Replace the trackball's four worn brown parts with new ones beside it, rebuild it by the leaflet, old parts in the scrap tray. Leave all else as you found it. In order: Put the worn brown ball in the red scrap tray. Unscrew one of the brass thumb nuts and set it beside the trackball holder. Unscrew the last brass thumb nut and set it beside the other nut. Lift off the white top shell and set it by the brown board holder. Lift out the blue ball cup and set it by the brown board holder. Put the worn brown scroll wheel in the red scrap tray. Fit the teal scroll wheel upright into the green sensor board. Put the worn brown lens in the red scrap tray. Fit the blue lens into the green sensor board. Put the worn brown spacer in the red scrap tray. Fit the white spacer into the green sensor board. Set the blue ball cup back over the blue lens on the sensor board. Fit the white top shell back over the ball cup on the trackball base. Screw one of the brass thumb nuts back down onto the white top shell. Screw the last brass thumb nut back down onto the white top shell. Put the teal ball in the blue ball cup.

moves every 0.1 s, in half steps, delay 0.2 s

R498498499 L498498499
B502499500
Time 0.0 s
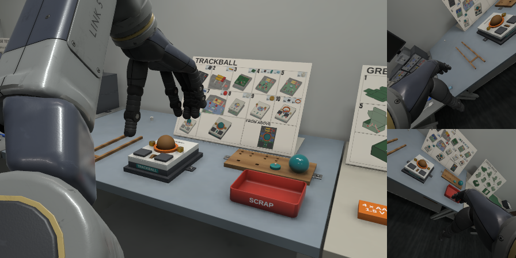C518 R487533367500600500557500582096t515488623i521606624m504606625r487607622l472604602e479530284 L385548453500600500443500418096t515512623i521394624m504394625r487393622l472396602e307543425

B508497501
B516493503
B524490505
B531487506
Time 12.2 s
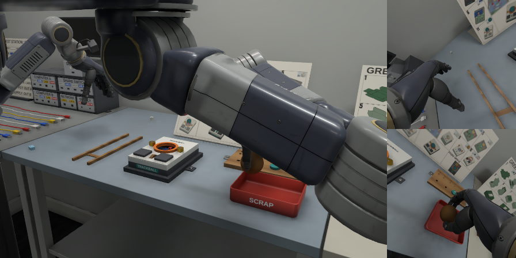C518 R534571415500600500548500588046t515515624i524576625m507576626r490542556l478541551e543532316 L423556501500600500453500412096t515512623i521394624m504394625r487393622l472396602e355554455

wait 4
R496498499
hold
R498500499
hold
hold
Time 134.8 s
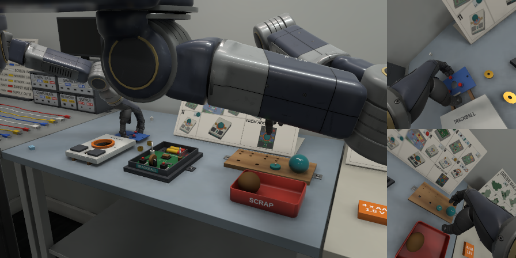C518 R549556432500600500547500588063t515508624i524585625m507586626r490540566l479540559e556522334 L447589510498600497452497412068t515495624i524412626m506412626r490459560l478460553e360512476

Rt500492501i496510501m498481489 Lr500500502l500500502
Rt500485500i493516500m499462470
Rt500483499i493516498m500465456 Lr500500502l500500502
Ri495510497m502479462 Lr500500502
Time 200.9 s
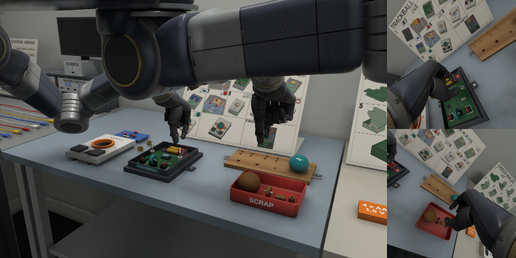C518 R538555413500600500548500588012t515528624i515566626m506544574r490540566l479539559e543497312 L491572454500600500453500412012t515472624i515434626m506456574r490459566l478460559e416558461

L498498499e496442547
Le497436545
Le498432541
Le499426537
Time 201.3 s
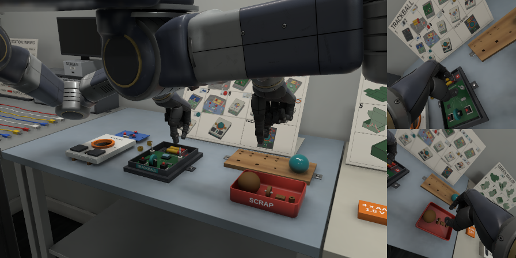C518 R538555413500600500548500588012t515528624i515566626m506544574r490540566l479539559e543497312 L491572454500600500453500412012t515472624i515434626m506456574r490459566l478460559e416550467

Le500422534
Le502422528
Le506416523
R498498499 L496498499500500500500e507416517
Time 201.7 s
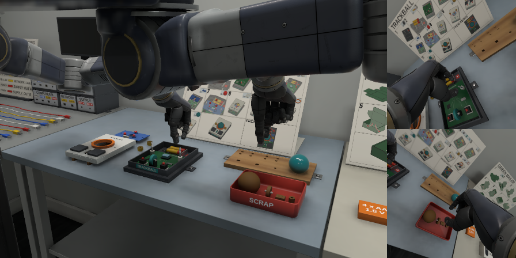C518 R538556413500600500548500588012t515528624i515566626m506544574r490540566l479539559e543497312 L491572454500600500453500412012t515472624i515434626m506456574r490459566l478460559e416530477

Le506444508
hold
hold
hold
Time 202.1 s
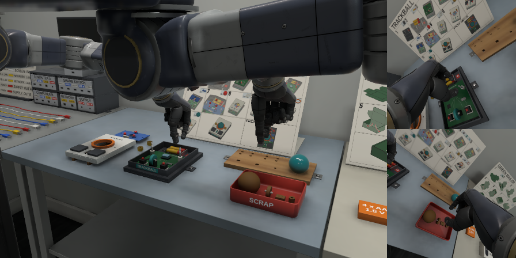C518 R539555413500600500548500588012t515528624i515566626m506544574r490540566l479539559e543497312 L491572454500600500453500412012t515472624i515434626m506456574r490459566l478460559e417518479

hold
Lt500504501i500494501m500500504
Lt499516502i500481502m499497520
Lt500530501i502470500m498476542
Lt500534498i506469498m499447545
Lt501526497i506478497m499447530
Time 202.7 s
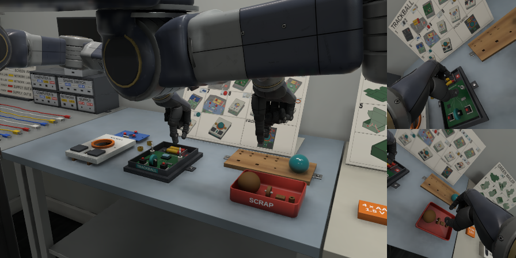C518 R539555413500600500548500588012t515528624i515566626m506544574r490540566l479539559e543497312 L491572454500600500453500412020t515477625i515427627m506457580r490459566l478460559e417518479

Li506489497m502459509
Lm502481501
Lm502492499
hold
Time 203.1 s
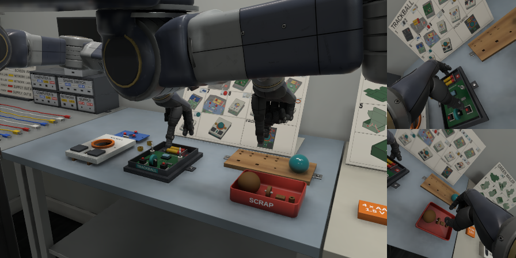C518 R538555413500600500548500588012t515528624i515566626m506544574r490540566l479539559e543497312 L491572454500600500453500412096t515511623i522396625m505402626r490459566l478460559e417518479

L496500501t500492502i501502500m500504500
L489498509t500484501i501509500m500512500
L479498523m500513500
L461498545m500512500
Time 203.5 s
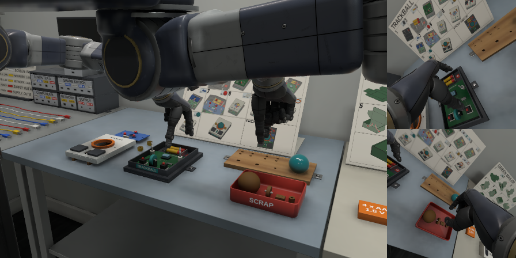C518 R539555413500600500548500588012t515528624i515566626m506544574r490540566l479539559e543497312 L491572454500600500453500412095t516508624i523401626m507396625r490459566l478460559e417519479

L443498564498500499500t499497500i500500499m500505500e416490516
L433498578i500503499m500503500e395484514
L427496582498500501500i500503500
L427496584
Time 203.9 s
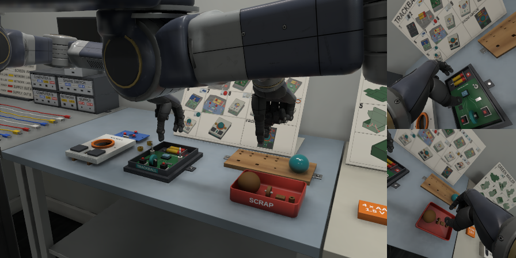C518 R538555413500600500548500588012t515528624i515566626m506544574r490540566l479539559e543497312 L480572468500600499453499412072t515496624i524408626m506410625r490459566l478460559e398517483

L428496585m500501500e393496489
L428496585498498501500e401492483
L426496586e411486477
L428498587498500499500e416490473
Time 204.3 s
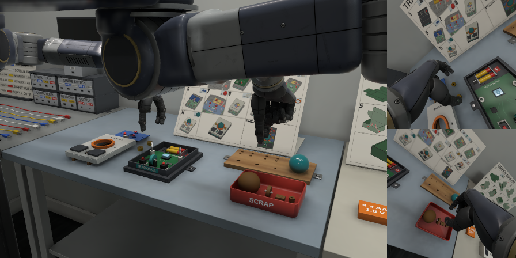C518 R538555413500600500548500588012t515528624i515566626m506544574r490540566l479539559e543497312 L466571484499600498453498412070t515496625i524411626m506410625r490459566l478460559e380516482

L429500583e431498471
L439516571499500502500e447508476
L452536556e466518481
L472540531500500500500e483520488
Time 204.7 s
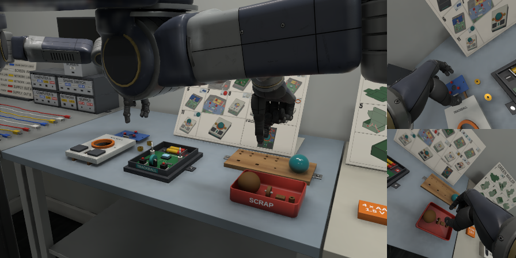C518 R538555413500600500548500588012t515528624i515566626m506544574r490540566l479539559e543497312 L451571503498600496454496412070t515496625i524411626m506411625r490459566l478460559e362514477

L489530509
L498516499
L498506499
hold
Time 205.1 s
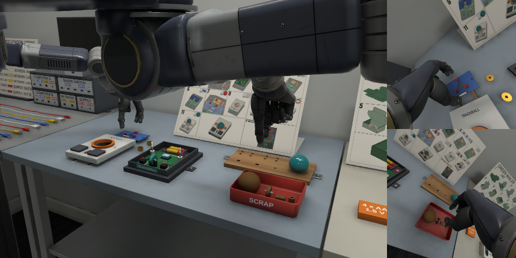C518 R538555413500600500548500588012t515528624i515566626m506544574r490540566l479539559e543497312 L446579509498600496453495412070t515496625i524411626m506411625r490459566l478460559e357518474

hold
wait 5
L501498496
hold
hold
